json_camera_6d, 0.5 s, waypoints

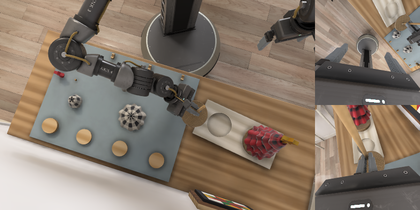R 149 24 1047, 68 44 58, -45 88 -13, 8. L 363 -187 813, 0 16 99, -97 23 -4, 110. Base. Camera 1182, 0 -16 -99
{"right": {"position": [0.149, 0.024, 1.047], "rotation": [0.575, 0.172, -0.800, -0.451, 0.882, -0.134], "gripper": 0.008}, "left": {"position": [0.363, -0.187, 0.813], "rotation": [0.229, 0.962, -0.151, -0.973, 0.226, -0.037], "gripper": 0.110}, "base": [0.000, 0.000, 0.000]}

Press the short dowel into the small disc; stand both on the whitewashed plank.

{"right": {"position": [0.166, 0.021, 1.053], "rotation": [0.585, 0.152, -0.797, -0.419, 0.898, -0.137], "gripper": 0.000}, "left": {"position": [0.362, -0.187, 0.813], "rotation": [0.229, 0.962, -0.151, -0.973, 0.226, -0.037], "gripper": 0.110}, "base": [0.000, 0.000, 0.000]}
